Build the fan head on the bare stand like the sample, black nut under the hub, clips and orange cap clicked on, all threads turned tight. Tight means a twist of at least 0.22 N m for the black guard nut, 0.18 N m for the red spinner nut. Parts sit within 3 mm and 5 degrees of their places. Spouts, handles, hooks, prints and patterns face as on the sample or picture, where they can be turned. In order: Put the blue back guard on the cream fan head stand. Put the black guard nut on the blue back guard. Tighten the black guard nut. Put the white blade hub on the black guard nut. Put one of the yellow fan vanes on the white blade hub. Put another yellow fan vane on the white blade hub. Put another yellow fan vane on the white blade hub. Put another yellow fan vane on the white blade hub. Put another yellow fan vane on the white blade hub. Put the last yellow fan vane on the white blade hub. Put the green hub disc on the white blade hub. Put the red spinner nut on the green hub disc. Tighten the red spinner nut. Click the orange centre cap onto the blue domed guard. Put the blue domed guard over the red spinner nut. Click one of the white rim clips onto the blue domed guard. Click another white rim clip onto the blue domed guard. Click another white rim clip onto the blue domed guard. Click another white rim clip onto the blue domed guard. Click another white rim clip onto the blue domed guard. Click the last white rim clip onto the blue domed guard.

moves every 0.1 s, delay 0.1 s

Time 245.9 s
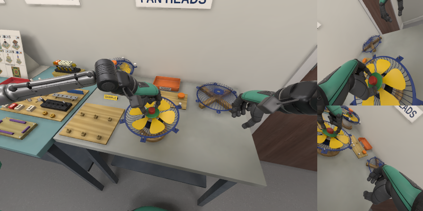C546 R565584318500600500481500598030t515524625i521569626m504570626r488570622l473572609e625543229 L491591337504600506420506440021t516478624i515428625m507457573r490460565l478461559e390545291 E513542

hold
Rt500496500i499506501m500496497r500499499 Lm500500501
Rt500485502i498518502m501483486r500488493l501495499
Rt500473501i496529500m502476469r501474476l505477488
Rt500470498i495528497m502480461r502472456l507467469
Rt500479496i496518496m501493469r501484459l504477459
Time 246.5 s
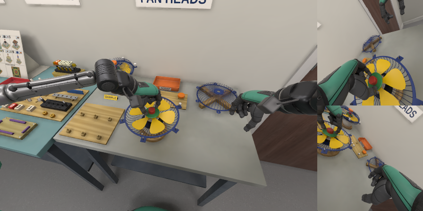C546 R565584318500600500481500598046t515509627i519588628m505552609r489555612l475562606e625543229 L491591337504600506420506440021t516478624i515428625m506457574r490460566l478461559e390545291 E513542

Rm500501484r501498473l501493467
Rm500499494r500502489l500500482
Rm500499495r500501496
R499500501t500507501i500497501r500500498l500500497 L500498499
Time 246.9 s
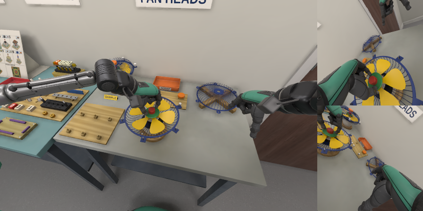C546 R565584318500600500481500598072t515488623i515606624m506544578r490540568l478539563e625543229 L491591337504600506420506440021t516478624i515428625m506457574r490460566l478461559e390545291 E513542

R496500508500501500500t501513502i500492502 L500490499500501500500
R492501518500502500500t501516501i500489501 L496482501
R486506532500503500500t500513500i500487500 L480480505499498500500
R480513543500504500500t500511500i500489500 L462482508499496500500
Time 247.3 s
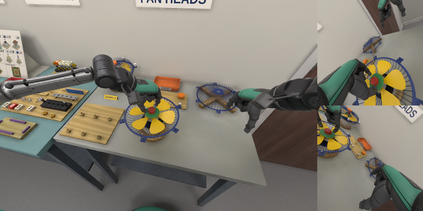C546 R563584322500600500482500598055t515500625i515597626m506544574r490540567l478539560e623545234 L491587337504600506420506441021t516478624i515428625m506457574r490460566l478461559e390543290 E513542

R475517549500505499500t500506500i500488500 L450487510499495501500t499500500
R473518551501506499500t500505500i500494500 L445492511499495501500
R474520552501506500500i500496500e467512546 L443495511498495500500
R475521552501506500500t500510499i500493500m500500499r500500499l501500499e464509543 L443496511498494500500
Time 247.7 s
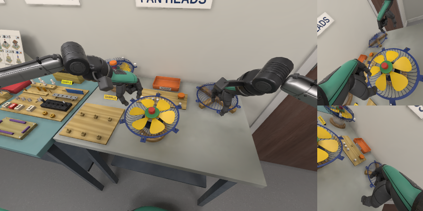C546 R554591342500600499489501599037t515511625i515583625m506544574r490540566l478539560e613553255 L471581341502600505424505435021t515478624i515428625m506457574r490460566l478461559e380537277 E513542

R475521552501506500500t499500500i500499500m501500500l501500500e460508540 L444497512499494501500
R474522552501506500500t500498500 L444499512499494501500
R475522552502505500500m500500501 L443501511498494501500
R475524550502505500500 L444503511498495501500
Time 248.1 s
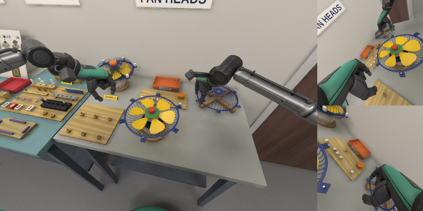C546 R542600365499600498498502600033t515514624i515581625m507544574r490540566l479539560e595556273 L446580346502600503430503428021t515478624i515428625m506457574r490460566l478461559e375532263 E513542

R477523547501505500500 L449504510499495501500
R480521541501505499500 L455505509499495500500
R486518530502504499500 L468506507
R492514518 L480506504500498501500
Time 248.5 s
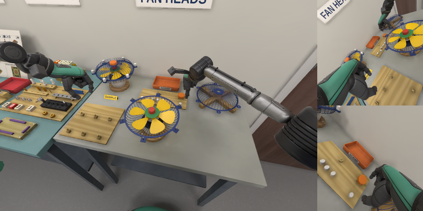C546 R532610384499600497505503600035t515512624i515582625m506544574r490540566l479539560e571557285 L424582351501600501436501423021t515478624i515428625m506457574r490460566l478461559e373529256 E513542

R498507509 L491504501
R501502503501501500500
hold
R500500500
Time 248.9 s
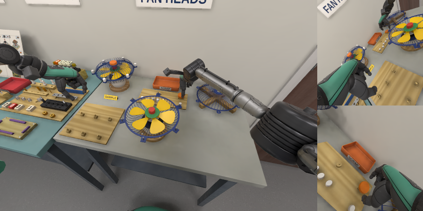C546 R530614389499600498507502600035t515512624i515582625m506544575r490540566l479539560e562556287 L418584352500600501437501422021t515478624i515428625m506457574r490460566l478461559e373529256 E513542

hold
hold
hold
hold
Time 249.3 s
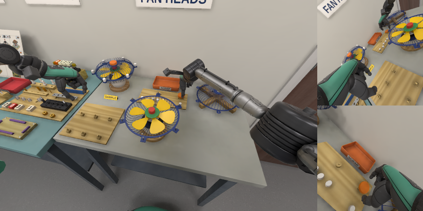C546 R530614389499600499507502600035t515512624i515582625m506544575r490540566l479539560e562556287 L418584352500600501437501422021t515478624i515428625m506457574r490460566l478461559e373529256 E513542

R500507500
R499513500501500501500
R498514500
R500511500
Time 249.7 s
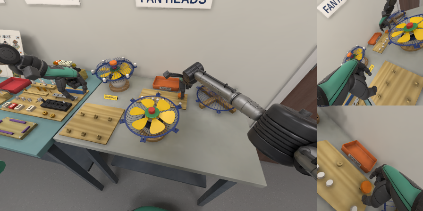C546 R530619389498600499507501600035t515512624i515582625m506544575r490540566l479539560e560558286 L418584352500600501437501422021t515478624i515428625m506457574r490460566l478461559e373529256 E513542

R500506500
R500502500
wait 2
Rt500504500i500497500
Rt500506500i500495500
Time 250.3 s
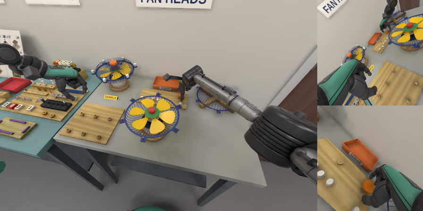C546 R530621389498600499507501600034t515513624i515581625m506544575r490540566l479539560e559558286 L418584352500600501437501422021t515478624i515428625m506457574r490460566l478461559e373529256 E513542

Ri500495500
Rt500504500i500495500
Rt500504500i500495500
Ri500495500
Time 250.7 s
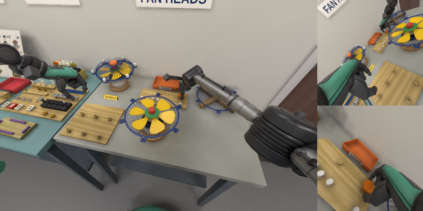C546 R530621389498600499508501600026t515518624i515575625m506544574r490540566l479539560e559558286 L418584352500600501437501422021t515478624i515428625m506457574r490460566l478461559e373529256 E513542

Rt500504500i500495500
Rt500501500i499500500
Rt500506499i500495499m500500499l500500499
Rt500512497i501488497m500500497r500500497l500500497
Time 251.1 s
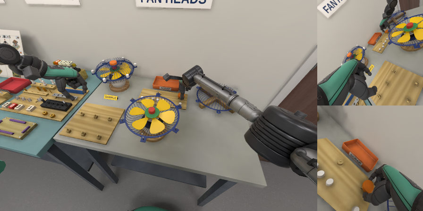C546 R530621389498600499508501600023t515521624i515573625m506544574r490540566l479539560e559558286 L418584352500600501437501422021t515478624i515428625m506457574r490460566l478461559e373529256 E513542

Rt501517496i502483496
Rm500500497r500500497l501500497
Rt501516497i502483496m500500497r500500497l501501498
Rm500500497l501501498
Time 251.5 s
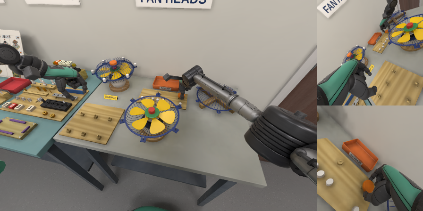C546 R530621389498600499508501600020t515522624i515571625m506544571r490540562l479539556e559558286 L418584352500600501437501422021t515478624i515428625m506457574r490460566l478461559e373529256 E513542

Rm500500497r500500497l500500498
R500498500
R502491499t502517496m500500497r500501497l500500498
R507483499
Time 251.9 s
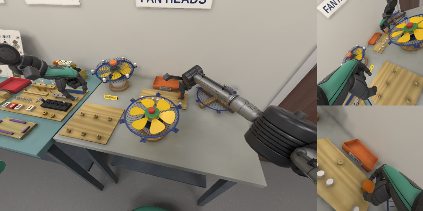C546 R530620389498600499507501600020t515522624i515571625m506544567r490540559l479540554e559558286 L418584352500600501437501422021t515478624i515428625m506457574r490460566l478461559e373529256 E513542

R520478499500498500500m500500497r500501498l500501498
R534475498500496501500e536492496
R547475496500495501500e542492492
R554478496500494500500m500501498r500501499l500501499e539493489 Le500504500
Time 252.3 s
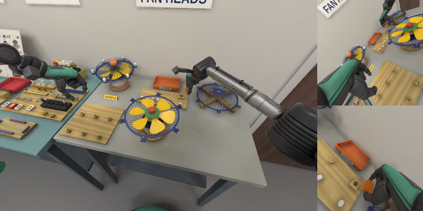C546 R543609388498600500503500600020t515522624i515571625m506544564r490541557l478541552e574555284 L418584352500600501437501422021t515478624i515428625m506457574r490460566l478461559e373529256 E513542

R557482496500494500500
R557486496500494500500
R554492496500495500500r500502499
R548499497499495500500
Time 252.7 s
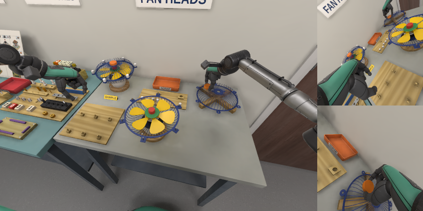C546 R568603387498600500494500600021t515522624i515571625m506545562r490542556l478542551e587554279 L418584352500600501437501422021t515478624i515428625m506457574r490460566l478461559e373530256 E513542

R533506498
R518510499500498500500
R507508499
hold
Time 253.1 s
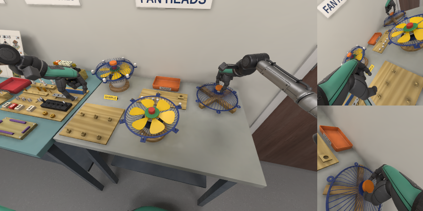C546 R577606386498600500490500599021t515522624i515571625m506545562r490543556l478542551e589554278 L418584352500600501437501422021t515478624i515428625m506457574r490460566l478461559e373530256 E513542

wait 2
R500500500
R500502500
R499504499
R499505499
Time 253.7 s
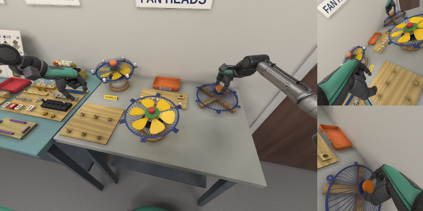C546 R577607386498600500490500599021t515522624i515571625m506545562r490543556l478542551e589555278 L418584352500600501437501422021t515478624i515428625m506457574r490460566l478461559e373530256 E513542

R500505500
R500505500
R500504500
hold
